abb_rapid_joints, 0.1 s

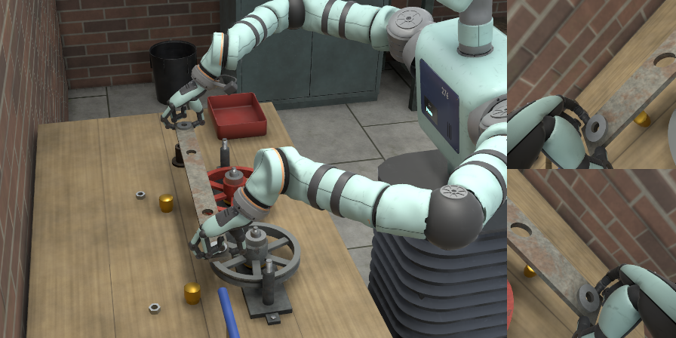R joints 80 66 -65 99 81 -78 79, 608 -232 140, 1 0 -100, 100 0 1, 21, tips 13 16 91, 14 62 91, 5 38 52. L joints 82 67 -69 99 82 -75 79, 609 237 140, 1 0 -100, -100 -1 -1, 21, tips 14 -16 91, 16 -62 92, 5 -38 53. Torso joints 217. Base. Camera 767 1246 970, -18 -83 -53, -98 21 0
T_ROB_R: MoveAbsJ [79.8,66.4,-65.3,99.2,81.3,-77.6,79.1], vmax, fine, tool0;
T_ROB_R: g_MoveTo 21.0;
T_ROB_R: Set_thumb [12.7,16.5,90.9];
T_ROB_R: Set_index [13.5,62.4,91.3];
T_ROB_R: Set_middle [5.4,37.7,52.4];
T_ROB_L: MoveAbsJ [82.0,67.4,-68.8,98.8,81.6,-75.3,79.2], vmax, fine, tool0;
T_ROB_L: g_MoveTo 21.3;
T_ROB_L: Set_thumb [14.4,-16.0,91.1];
T_ROB_L: Set_index [15.9,-61.9,91.9];
T_ROB_L: Set_middle [5.5,-37.9,52.8];
Set_torso [216.6];
Set_base [0.0,0.0,0.0];

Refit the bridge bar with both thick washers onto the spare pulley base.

T_ROB_R: MoveAbsJ [78.3,72.1,-65.6,110.8,81.2,-79.9,86.4], vmax, fine, tool0;
T_ROB_R: g_MoveTo 5.6;
T_ROB_R: Set_thumb [15.4,36.0,84.3];
T_ROB_R: Set_index [17.7,43.7,82.0];
T_ROB_R: Set_middle [5.4,37.7,52.3];
T_ROB_L: MoveAbsJ [80.7,73.1,-69.0,110.3,81.3,-77.5,86.0], vmax, fine, tool0;
T_ROB_L: g_MoveTo 6.0;
T_ROB_L: Set_thumb [16.2,-36.0,84.0];
T_ROB_L: Set_index [17.6,-42.3,82.8];
Set_torso [217.8];
Set_base [0.0,0.1,0.0];
